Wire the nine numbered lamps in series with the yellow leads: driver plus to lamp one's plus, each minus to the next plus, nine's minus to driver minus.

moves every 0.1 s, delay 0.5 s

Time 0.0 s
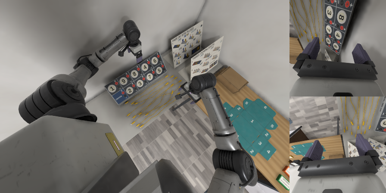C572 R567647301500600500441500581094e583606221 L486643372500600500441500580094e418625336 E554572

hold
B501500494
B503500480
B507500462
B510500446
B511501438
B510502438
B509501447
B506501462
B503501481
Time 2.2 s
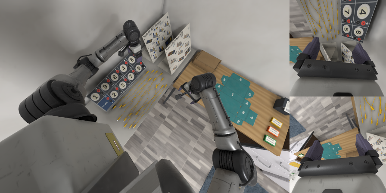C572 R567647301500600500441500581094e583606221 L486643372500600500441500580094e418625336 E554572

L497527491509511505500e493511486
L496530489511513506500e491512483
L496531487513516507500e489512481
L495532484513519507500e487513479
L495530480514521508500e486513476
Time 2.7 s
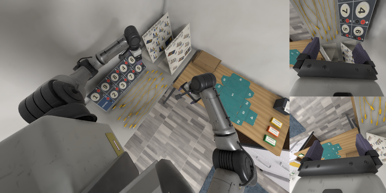C572 R567647301500600500441500581094e583606221 L485651370496599510449489586094e416628332 E554572

L495529477515523508500e484513473
L495526473515525509500e482512470
L495523469515527509500e481511468
L496518465515528509500e479509466
L496514460515528510500e478507464
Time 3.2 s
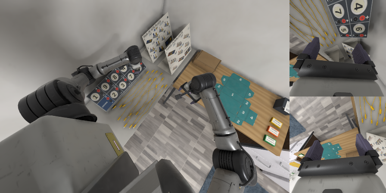C572 R567647301500600500441500581094e583606221 L483665363490595531475468591094e410635322 E554572

L495509456515528511500e478506460
L494505452514527511500e477504456
L490502448513524512500e477503451
L483499445512519514500e477501443
L475496445510513517500e478498434
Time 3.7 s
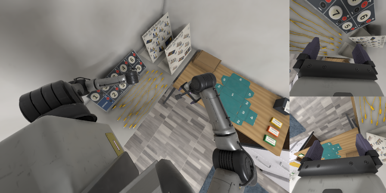C572 R567647301500600500441500581094e583606221 L481677347498581559525444579094e400640305 E554572

L467494447507506520500e482493428
L461493452504500521500e486489426
L458493457502496521500e490486429
L458492463501493521500e495484435
L460490466499492521500e499481441
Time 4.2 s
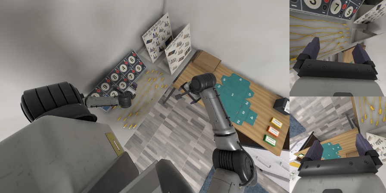C572 R567647301500600500441500581094e583606221 L475678321509566574566440546094e388641277 E554572

L463489469498492520500e501480448
L467488472498492518500e503480455
L471488476498493516500e504481461
L476489479498494514500e504483467
L480490483498495511500e504486474
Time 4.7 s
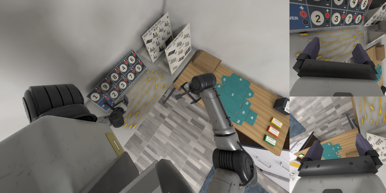C572 R567646301500600500441500581094e583606221 L452674296479561576583470547094e383633242 E554572

L485491487499496509500e504489480
L490494492499497506500e503492487
L495497496500498503500e502496493
L498499499500499501500
hold
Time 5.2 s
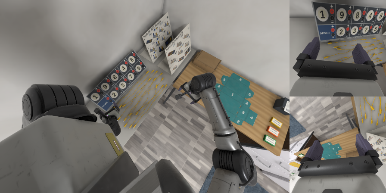C572 R567647301500600500441500581094e583606221 L438668284455555570582495557094e385623223 E554572

L500500500
hold
hold
R499501500
R497503500501498500500
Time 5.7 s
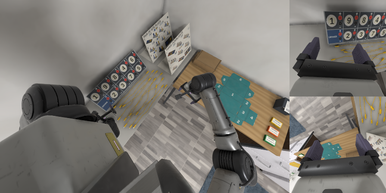C572 R567647301500600500441500581094e583606221 L435666281450553568580500559094e385621219 E554572

R495506499501496500500e497508498
R493508498501495500500e495512497
R490511498502494500500e493515496
R488513498503492500500e492517495
R486515497503490500500e490520493
R484517496503489500500e488523492
R481518496504488500500e485527490
R479519495505488500500e483529488
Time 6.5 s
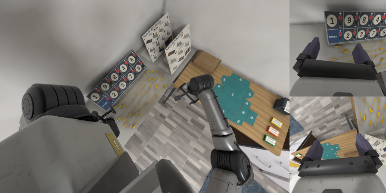C572 R564650300500600502435498576094e581611220 L435666281450553568580500559094e385621219 E554572

R478519494506487500500e480530486
R478519493506486499500e477531484
R477519491507486498500e475532483
R476518490507486498500e472533480
R477517488507487497500e469533478
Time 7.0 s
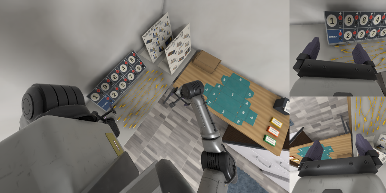C572 R557658299499600508423494563094e574623215 L435666281450553568580500559094e385621219 E554572

R478516487507487496500e466532477
R479515485507487495500e463530474
R481514482507488495500e460528472
R483512480506490494500e457526470
R485512477505491492500e455524468
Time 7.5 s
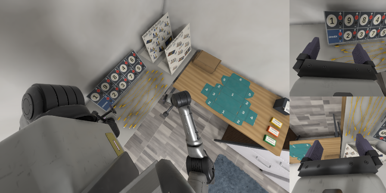C572 R544668294498598520408490539094e561640206 L435666281450553568580500559094e385621219 E554572

R487510474504491491500e453520467
R490510470502492491500e452516465
R493508466501493490500e451512465
R495508462499494489500e450508464
R497507459497494488500e450504464
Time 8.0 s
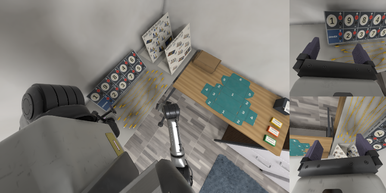C572 R534675284503595532402497519094e540654191 L435666281450553568580500560094e385621219 E554572

R498506455494495487500e449499465
R500505452492496487500e450495466
R500504448489496488500e451491466
R501502445487495488500e452488467
R501500443485495488500e454484469
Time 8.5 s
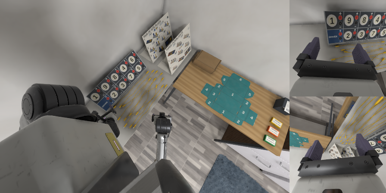C572 R531679268514593534401513507094e514660172 L435666281450553568580500560094e385621219 E554572

R501499441483496489500e456481471
R501497440481496490500e459479473
R500496439479496491500e461477475
R499494439478495493500e464476477
R498493439476495494500e466475480
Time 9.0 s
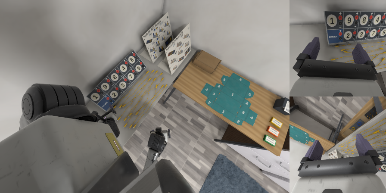C572 R531681241533593519406534493094e489654155 L435666281450553568580500560094e385621219 E554572

R497492440474496495500e469474483
R495491441473496497500e472474485
R494489444473497499500e474475488
R493489447473497500500e477477490
R492488452474497501500e479478492
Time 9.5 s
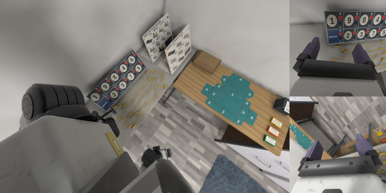C572 R531678206547587486415541468094e469642141 L435666281450553568580500559094e385621219 E554572

R492488457476498501500e482481493
R492488464479499502500e485483495
R493489470482499502500e488485496
R494490476486499502500e490487497
R495492482489499502500e493491498
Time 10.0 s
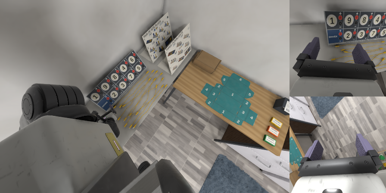C572 R528673177551571451419522446094e456629134 L435666281450553568580500559094e385621219 E554572

R497495489493500501500e496495499
R499497495496500500500e498498500
hold
R500500500
hold
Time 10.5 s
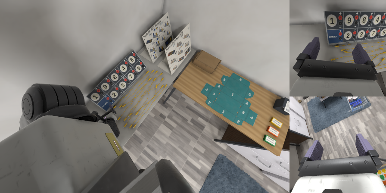C572 R524667163550556434419503441094e450622132 L435666281450553568580500559094e385621219 E554572

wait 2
B500500496
B501500490
B502500484
B502501480
B502501475
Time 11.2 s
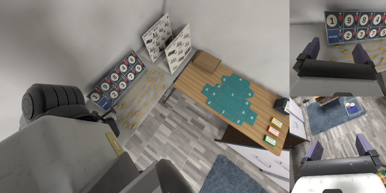C572 R524666161550553432419500441094e450621132 L435666281450553568580500559094e385621219 E554572

B503501469
B504501463
B505502458
B505502454
B506503449
